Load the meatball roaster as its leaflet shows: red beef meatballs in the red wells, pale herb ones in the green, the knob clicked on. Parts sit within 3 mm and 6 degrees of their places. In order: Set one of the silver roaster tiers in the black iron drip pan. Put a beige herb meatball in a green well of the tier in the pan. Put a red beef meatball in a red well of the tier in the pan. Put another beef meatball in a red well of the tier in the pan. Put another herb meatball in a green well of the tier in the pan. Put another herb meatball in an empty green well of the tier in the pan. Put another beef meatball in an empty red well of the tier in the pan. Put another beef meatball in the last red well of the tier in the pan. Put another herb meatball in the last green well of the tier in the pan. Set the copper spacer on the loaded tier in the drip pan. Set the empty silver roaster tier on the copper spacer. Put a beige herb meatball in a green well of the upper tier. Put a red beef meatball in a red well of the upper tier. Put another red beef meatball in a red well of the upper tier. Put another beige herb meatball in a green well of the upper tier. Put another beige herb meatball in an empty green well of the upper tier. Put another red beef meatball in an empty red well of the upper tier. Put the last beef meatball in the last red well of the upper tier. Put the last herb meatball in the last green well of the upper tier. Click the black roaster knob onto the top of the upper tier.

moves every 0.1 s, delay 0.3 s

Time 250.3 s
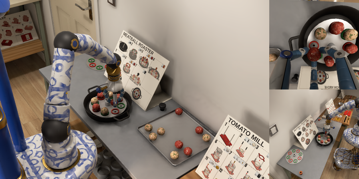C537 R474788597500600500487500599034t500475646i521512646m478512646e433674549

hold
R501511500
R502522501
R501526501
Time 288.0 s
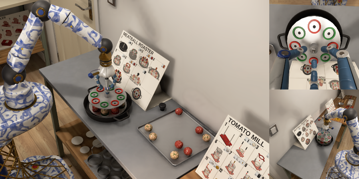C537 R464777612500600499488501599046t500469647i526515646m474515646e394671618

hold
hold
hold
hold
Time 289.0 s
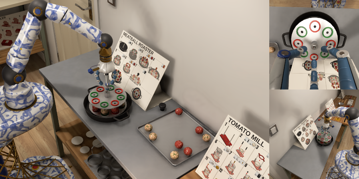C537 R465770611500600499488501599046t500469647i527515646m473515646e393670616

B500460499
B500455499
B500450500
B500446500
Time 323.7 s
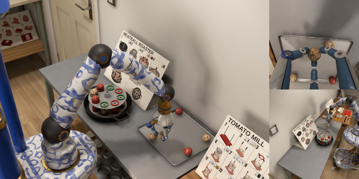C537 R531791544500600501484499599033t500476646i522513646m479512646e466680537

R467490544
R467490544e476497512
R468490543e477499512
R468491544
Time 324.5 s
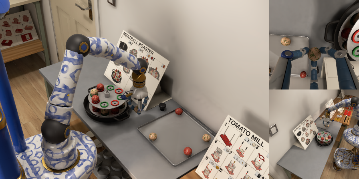C537 R503783581500600500485500599033t500476646i522513646m479512646e443676547

R468490544e482507514
R468490544501501500500
R469490543
R472491540t500507497i490495496m510494495
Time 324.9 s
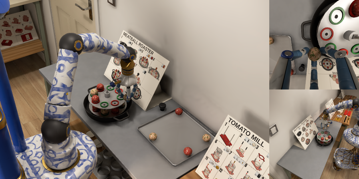C537 R491779597499600500486500599033t500476646i522513646m479512646e436677552

R474492536500500500500t500509497i489494496m511494495
R478494530i489494495m512493494
R482494524t500506498i493496497m508496497
R487496518t500507497i491495496m509495496
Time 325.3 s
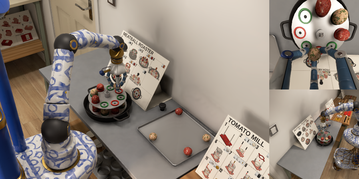C537 R477775616499600500487500599033t500476646i522513646m479512646e430681557

R491497512t500506498i492496498m508496497
R496500506i492496497
R499502502
R500503500m507495497
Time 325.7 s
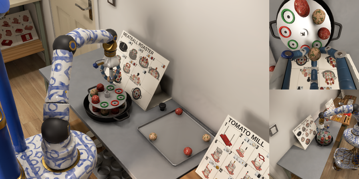C537 R467772628499600500487500599033t500476646i522513646m480512646e428685562

R500502500
R500501500
R501501500500501500500
Re497502501
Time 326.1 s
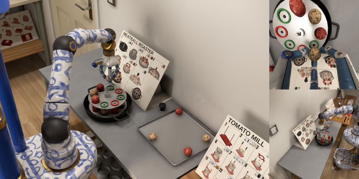C537 R466773630499600500487500599033t500476646i522513646m479512646e427686562

R500500499
hold
hold
hold
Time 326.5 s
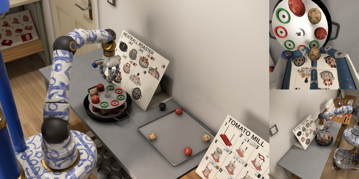C537 R466774630499600500488499599033t500476647i522513646m479512646e427687563

hold
R501510500
R501520500
R501525500
R500522500t500505498i494497498m506497498
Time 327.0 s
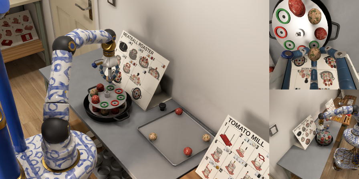C537 R466774630499600500488499599033t500476647i522513646m479512646e427687563

R500515500t500502499i498499499m502499499
R500508500t500499500i501500500m499500500
Rt500499500i501501500m499500500
Rt500498500i501501500m499501500
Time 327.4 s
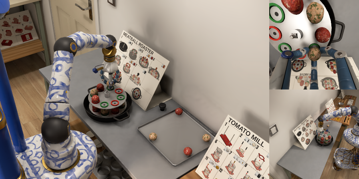C537 R466783630499600500488500599033t500476647i522513646m479512646e427690565

Rt500498500i502501500m498501500
R500500500t500495500i504502500m496502500
hold
Ri502500500m497502500
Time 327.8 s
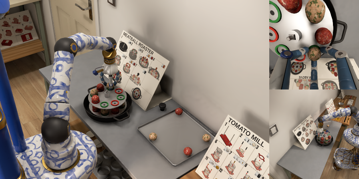C537 R466785630499600500488500599037t500474647i523514646m477513647e428690566

R500497500
R500487500
R503477498
R513471491
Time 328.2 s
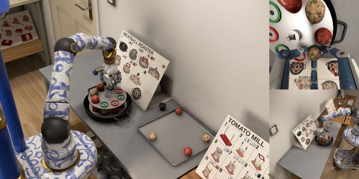C537 R466785630499600500488500599045t500469647i527516646m474515647e428690566

R525472483
R536483475500502499500e511489489
R543495471501505498500e512492491
R545503470501506498500e515495493
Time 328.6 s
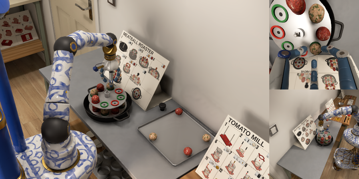C537 R469777629499600501488499599046t500469647i527515646m473516647e428687563

R545506470501506498500e517498494
R545508469501506498500
R545509470501505498500
R544510470501505498500
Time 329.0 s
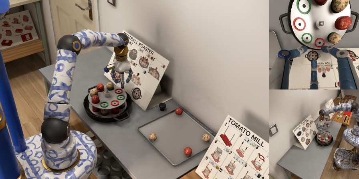C537 R483773619501600502492498600046t500469647i527515646m473516647e434683559

R544510470501505498500
R545509470501505498500
R545509470501504498500e524509498
R545510470501504498500
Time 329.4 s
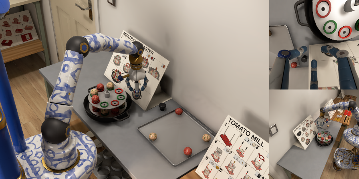C537 R505777605504600503501497600046t500469647i527515646m473516647e443684557

R544510470501505498500
R545510470501505498500
R545509470501505497500
R545509470501505497500
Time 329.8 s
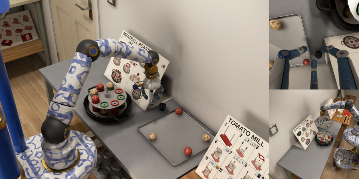C537 R524781593506600504507495600046t500469647i527515646m473516647e454687555

R544509470501505498500
R545509470501504498500
R545510470501505497500e530522489
R544510470501505497500e530524488
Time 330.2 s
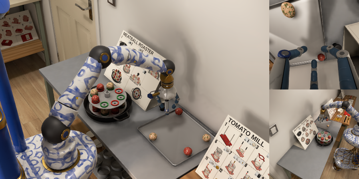C537 R544785580509599505515494599046t500469647i527515646m473516647e467693552

R545509470501505498500e531528484
R545509469501505498500
R544509470501505497500
R540508474501504497500
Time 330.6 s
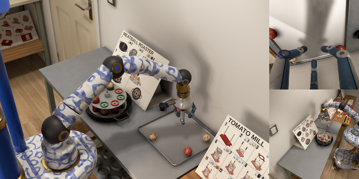C537 R563789568512599505521493597046t500469647i527515646m473516647e480702547

R533507478501503498500
R522505485501502498500
R512502492
R505500497
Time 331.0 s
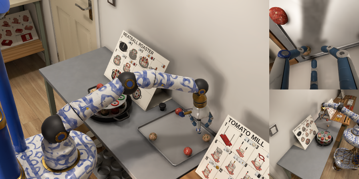C537 R581793556514599505527491596046t500469647i527515646m473516647e494716537

hold
hold
hold
R500500500500501500500
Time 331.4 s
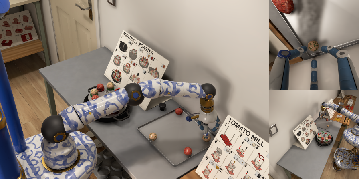C537 R587795552516599506529490595046t500469647i527515646m473516647e499724531

hold
R500505500500500500500
R499512500
R498518499
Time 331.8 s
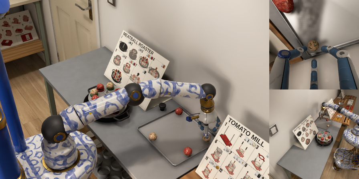C537 R587795552516599506529490595046t500469647i527515646m473516647e498724531

R498520499t500501500m501500500
R499517500t500505500i496498500m504497500
R500511500
R500505500t500505500i496498500m504497500
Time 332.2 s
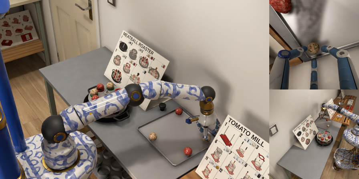C537 R587799551516599506529490595046t500469647i527515646m473516647e498725532

Rt500505500i496498500m505498500
Rt500501500i498499500m502499500
Rt500503498i496498498m505497498
Rt500506497i492495496m509495496
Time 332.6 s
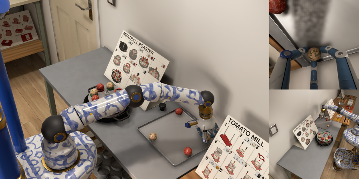C537 R587804551516599506529490595038t500474647i524514646m476513647e499727532

R498494500t500509497i490494496m511494495
R496484501t500506498i492496497m508495496
R484476506
R468476512m507495497
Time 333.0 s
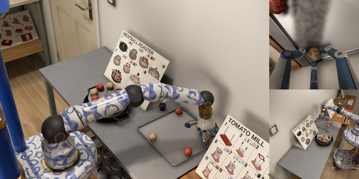C537 R587804551516599506529490595034t500476646i522512646m478513647e499727532

R455479517500502500500t500506498i492496497m508495497e463448528
R449483518500505501500t500507497i490495496m509494496e459454527
R448487519499507501500t500508497i489495496m510493496
R448489519499507501500i489494495m511493495
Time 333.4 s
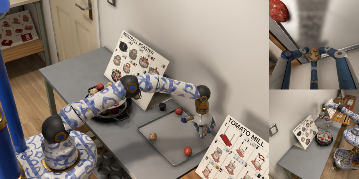C537 R580797554516598506529490595033t500476646i522512646m479512646e492714537

R448489519499506501500
R447490519499505501500t500508497
R447490519499504501500
R447490519500504502500e459479508
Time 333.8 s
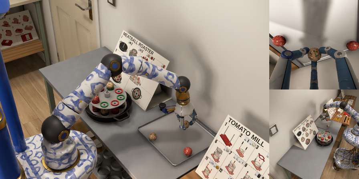C537 R559791561517598505537489592033t500476646i521512646m479512646e475696547

R448490519500505502500
R448490519499505501500
R448490519499505501500
R448490518499505501500
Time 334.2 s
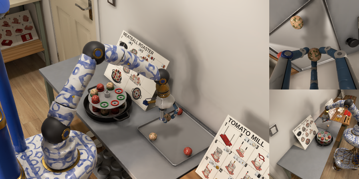C537 R537786568517598504543489590032t500476646i521512646m479512646e457684550

R448491518499505501500
R448490519499505501500e460490497
R448490519499505500500e461491496
R448490519499505500500i490495496m510492496e463492494
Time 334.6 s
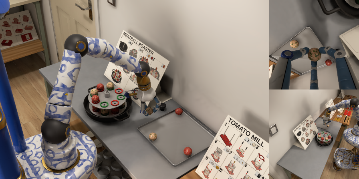C537 R515782575517599502549489586032t500476646i521512646m479512646e440677550

R449491518499504501500e466493492
R449490518499504501500e468495491
R452491517499504501500e470496490
R456491515500504500500e474498491
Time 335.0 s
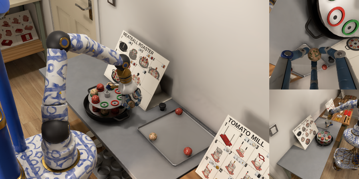C537 R496778582517598501555489583032t500476646i521512646m479512646e424672547

R463493513500504500500
R469494511500503500500
R476496509500502501500t500505498i494497498m507495497
R483497506
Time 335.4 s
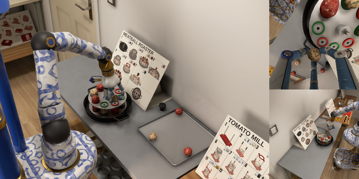C537 R473774590517599500560490579032t500476646i521512646m478512646e411670543

R491499503500501501500
R496501502t500506498
R499502501
R500502500
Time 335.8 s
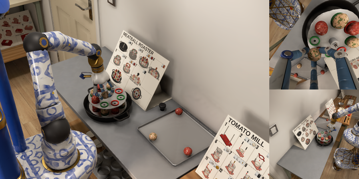C537 R462772594517599499563490577033t500476646i521512646m478512646e405670540

R501502499
hold
R500501500
hold
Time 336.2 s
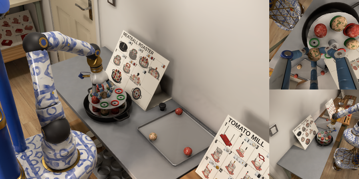C537 R461773594516599499563490577033t500476646i521512646m478512646e405670541

hold
R500501500
R499510501
R499520501
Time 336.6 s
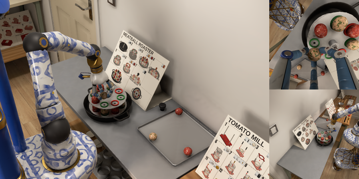C537 R461774594516599499563490577033t500476646i521512646m478512646e405671541

R499524501i494496497
R499522500t500505499i495496498m506496498
R499515500t500502499i498499499m502499499
R500507500t500499500i500501500m499500500
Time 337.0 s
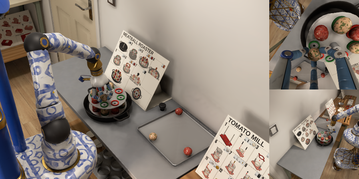C537 R460779595516599499563490577033t500476646i521512646m478512646e405672544

R500502500i501501500m499501500
Rt500498500i502501500m499501500
R500500500t500498500i502501500m498501500
Rt500496500i503502500m497502500
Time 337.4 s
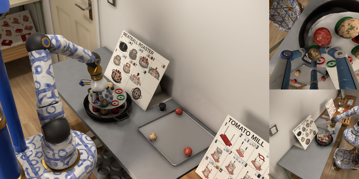C537 R460785595516599499563490577036t500475646i522513646m477512647e405675547

hold
hold
R500489499t500499500m499501500
R503478499t500499500e497494490
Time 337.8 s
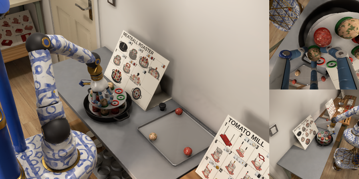C537 R460785595516599499563490577040t500472646i524514646m475514647e405675547

R513474500500499500500e503494492
R524478502499497500500i501501500
R529489502499491500500
R529499501499484500500
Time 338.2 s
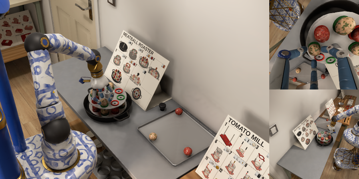C537 R461779594516599499563490577045t500470647i526515646m473515647e405673545

R533505501499481500500
R539507501499481501500
R543508502499481501500
R545509502500481500500
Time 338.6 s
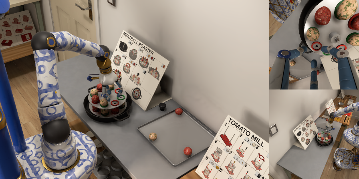C537 R471775595516599500553491584046t500469647i527516646m473515647e412672546

R545510502500481500500
R546510502499481500500
R546509502499481500500e535515511
R546509502500481500500e535517509
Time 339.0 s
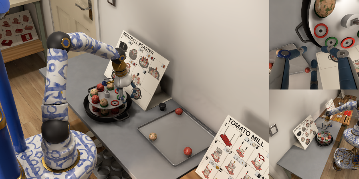C537 R491779596515599502524494597046t500469647i527516646m473515647e425675551

R546510502500481500500
R546510501500481500500
R546510501500481500500
R546510502500481500500
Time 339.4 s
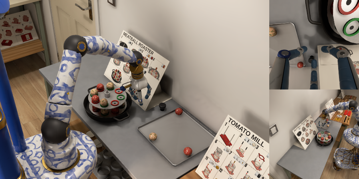C537 R508783597513599504500496600046t500469647i527516646m473515647e440682556

R546510502499481500500
R546509502499482500500
R546509502500482500500
R546510502500481500500
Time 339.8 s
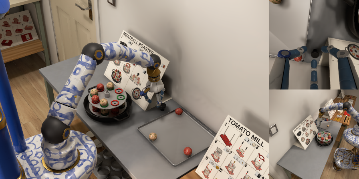C537 R528787598511599505472498596046t500469647i527516646m473515647e457691557

R542509501500483500500
R536508501500486500500
R524505501500490499500
R513503501500494499500
